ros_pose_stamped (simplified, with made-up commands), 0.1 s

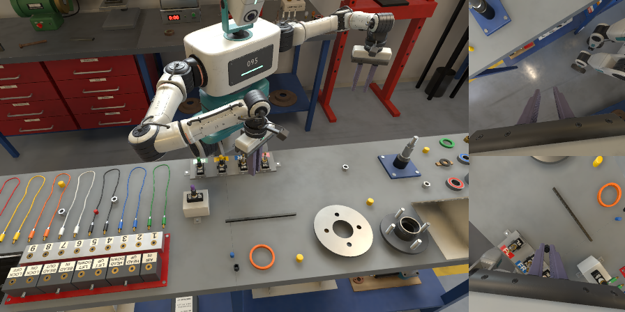R 395 -196 99, 0 -1 -100, 19 -98 1, 13. L 360 400 142, 0 0 -100, -79 -61 0, 34. Base. Camera 839 -594 797, -55 40 -73, 61 79 -3
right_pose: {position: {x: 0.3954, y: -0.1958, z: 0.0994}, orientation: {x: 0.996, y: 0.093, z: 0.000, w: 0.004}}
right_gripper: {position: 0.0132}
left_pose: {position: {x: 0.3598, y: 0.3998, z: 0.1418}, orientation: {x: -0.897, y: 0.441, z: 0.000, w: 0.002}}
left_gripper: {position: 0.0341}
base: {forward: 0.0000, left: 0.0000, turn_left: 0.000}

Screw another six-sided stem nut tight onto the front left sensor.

right_pose: {position: {x: 0.3746, y: -0.1553, z: 0.1064}, orientation: {x: 0.977, y: 0.214, z: 0.001, w: -0.001}}
right_gripper: {position: 0.0000}
left_pose: {position: {x: 0.3598, y: 0.3997, z: 0.1421}, orientation: {x: -0.897, y: 0.441, z: -0.001, w: 0.001}}
